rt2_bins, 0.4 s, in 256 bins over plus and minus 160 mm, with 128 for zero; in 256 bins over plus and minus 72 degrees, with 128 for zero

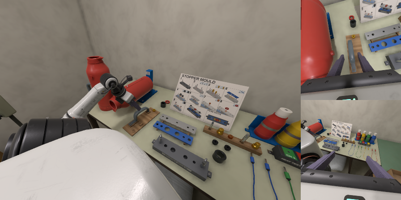R 165 -332 458, 71 46 -53, 52 -85 -4, 128. L 344 542 135, 50 11 -86, 22 -98 0, 55. Base. Head 54 35. Camera 122 71 546, 48 66 -57, 81 -59 0

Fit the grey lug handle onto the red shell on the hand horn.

0 128 128 128 128 128 128 0 131 129 120 128 128 128 145 128 128 128 128 128
